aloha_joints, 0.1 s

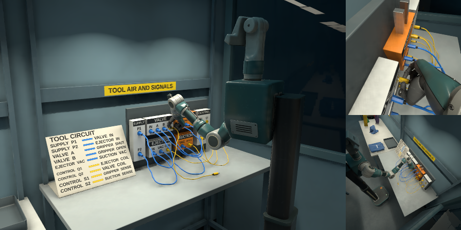R joints 38 5 2 86 -23 -105 109, 648 -284 220, 55 13 -83, -30 -89 -34, 2, tips 16 35 105, 18 58 108, 7 45 63, -10 43 55, -22 42 51. Torso joints 852. Base. Camera -340 1050 661, 58 -79 -21, -81 -59 1
[0.663, 0.080, 0.037, 1.501, -0.398, -1.826, 1.899, 0.02, 0.016, 0.035, 0.105, 0.018, 0.058, 0.108, 0.007, 0.045, 0.063, -0.010, 0.043, 0.055, -0.022, 0.042, 0.051, 0.852, 0.000, 0.000, 0.000]

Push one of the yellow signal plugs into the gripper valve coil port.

[0.680, 0.082, 0.039, 1.466, -0.395, -1.807, 1.901, 0.00, 0.020, 0.052, 0.096, 0.023, 0.039, 0.094, 0.007, 0.045, 0.063, -0.010, 0.044, 0.055, -0.022, 0.042, 0.051, 0.852, 0.000, 0.000, 0.000]
